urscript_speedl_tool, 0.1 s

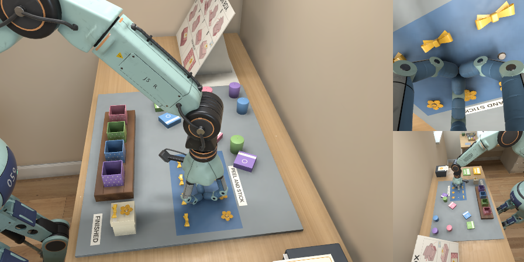R 20 664 517, 1 100 0, 72 0 69, 4, tips 0 -10 132, 9 5 133, -9 5 133. Base. Camera 673, 1 66 75, 100 -1 0

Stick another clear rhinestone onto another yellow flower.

speedl(in_tool([0.000, 0.001, -0.005, 0.00, 0.00, 0.00]), a=5)
rq_move(255)
set_thumb([0.000, 0.000, 0.000])
set_index([0.000, 0.000, 0.000])
set_middle([0.000, 0.000, 0.000])
set_base([0.000, 0.000, 0.00])
